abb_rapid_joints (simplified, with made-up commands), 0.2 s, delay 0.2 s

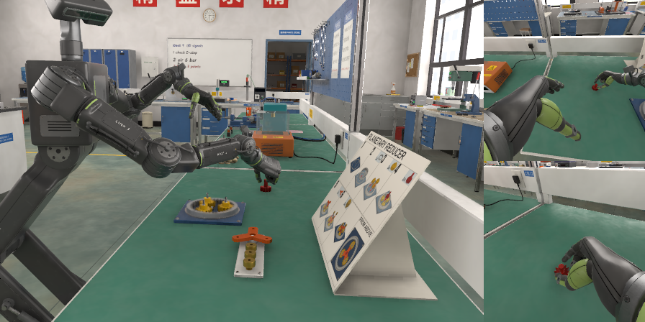R joints 53 5 -50 57 44 -44 46, 650 67 44, -1 61 -80, 100 2 1, 16, tips 15 25 124, 15 68 125, 6 43 74, -10 40 66, -22 39 59. L joints 22 69 0 127 74 -73 63, 438 273 253, 12 -53 -84, -98 -22 -1, 96, tips 15 12 123, 21 -106 124, 4 -106 125, -13 -107 122, -28 -104 102. Torso joints 404. Base. Camera 399 -1332 399, 11 97 -20, 99 -11 2
T_ROB_R: MoveAbsJ [53.3,4.8,-49.6,56.9,44.2,-43.7,46.3], v10, fine, tool0;
T_ROB_R: g_MoveTo 15.7;
T_ROB_R: Set_thumb [14.9,25.1,124.1];
T_ROB_R: Set_index [14.8,68.2,125.0];
T_ROB_R: Set_middle [6.4,43.4,74.0];
T_ROB_R: Set_ring [-9.8,40.2,65.7];
T_ROB_R: Set_little [-21.6,39.1,59.2];
T_ROB_L: MoveAbsJ [21.9,69.0,0.1,127.3,73.9,-73.3,62.6], v10, fine, tool0;
T_ROB_L: g_MoveTo 96.0;
T_ROB_L: Set_thumb [15.0,12.0,123.1];
T_ROB_L: Set_index [21.1,-105.6,124.2];
T_ROB_L: Set_middle [4.0,-106.2,125.3];
T_ROB_L: Set_ring [-12.6,-106.9,121.5];
T_ROB_L: Set_little [-28.1,-104.4,102.2];
Set_torso [404.1];
Set_base [0.0,0.0,0.0];

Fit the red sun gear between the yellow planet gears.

T_ROB_R: MoveAbsJ [53.3,4.8,-49.6,57.1,44.1,-43.8,46.4], v10, fine, tool0;
T_ROB_R: g_MoveTo 7.1;
T_ROB_R: Set_thumb [14.9,31.7,124.2];
T_ROB_R: Set_index [14.9,61.7,125.1];
T_ROB_R: Set_middle [6.1,43.1,73.7];
T_ROB_R: Set_ring [-9.7,40.3,65.4];
T_ROB_R: Set_little [-21.4,39.1,59.3];
Set_base [-0.1,0.1,0.0];
